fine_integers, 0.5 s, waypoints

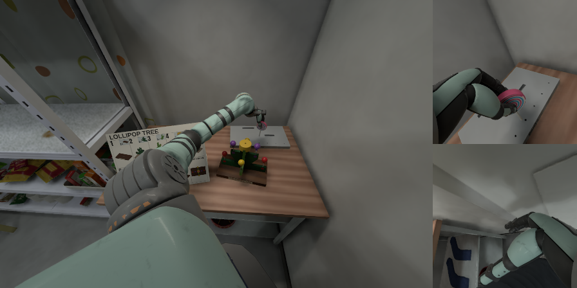R 168 -224 56, 44 86 -28, 55 -50 -67, 81, tips 13 -10 103, 18 89 104, 3 90 105. L 591 458 169, 16 -30 -94, -89 -45 -1, 7, tips 12 -29 105, 17 -48 105, 4 -49 105. Base. Head 56 42. Camera 71 70 639, 37 61 -70, 83 -56 -5
16769,-22390,5571,-19184,-3166,-8715,8060,1260,-1034,10330,1784,8900,10427,338,8964,10528,59130,45821,16914,24965,-15393,4507,685,1250,-2925,10480,1702,-4834,10546,374,-4907,10547,0,0,0,9761,7346

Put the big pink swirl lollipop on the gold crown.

16687,-22393,5587,-19176,-3176,-8736,8060,1258,-1031,10331,1785,8896,10429,337,8961,10529,44473,40274,29960,26522,-13043,4966,0,1402,-4460,9957,1700,-3839,10245,388,-4558,10403,4,2,2,9750,7346
